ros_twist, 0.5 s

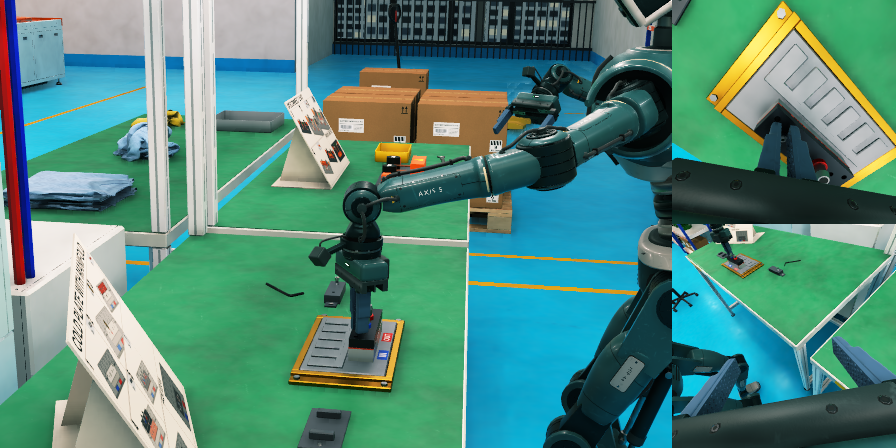R 365 -287 270, 29 77 -57, 94 -35 0, 110. L 422 634 73, 0 0 -100, 71 -70 0, 9. Base. Camera -86 1964 626, 37 -89 -26, -92 -39 2

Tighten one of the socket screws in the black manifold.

right_twist: {linear: {x: 0.000, y: 0.000, z: 0.000}, angular: {x: 0.00, y: 0.00, z: 0.00}}
right_gripper: {position: 0.110}
left_twist: {linear: {x: -0.007, y: 0.004, z: -0.001}, angular: {x: 0.00, y: 0.00, z: 1.19}}
left_gripper: {position: 0.024}
cmd_vel: {linear: {x: 0.000, y: 0.000}, angular: {z: 0.000}}
